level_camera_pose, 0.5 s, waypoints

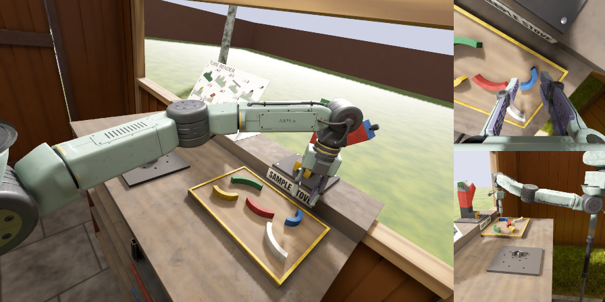R 298 381 473, -1 100 0, 95 1 -33, 41. Base. Camera 494, 9 50 86, 99 -17 0
R574595368499600500595501467041 B500500500

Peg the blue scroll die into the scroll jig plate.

R575597368500600500594500467041
